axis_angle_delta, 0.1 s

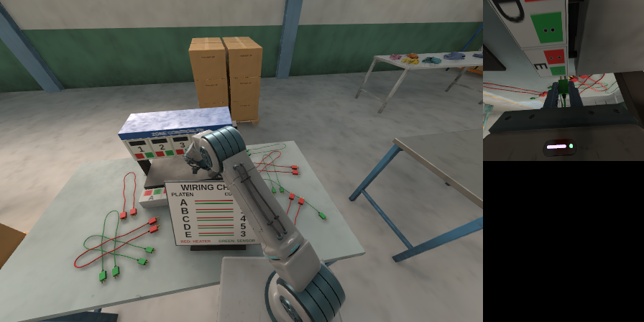R 559 234 109, 12 -63 -77, 98 18 0, 19. Base. Camera 5 151 765, 71 1 -70, 1 -100 0

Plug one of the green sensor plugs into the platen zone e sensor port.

position: -0.3 -0.2 -0.2; gripper: 0.0
base: 0.0 0.0 0.0
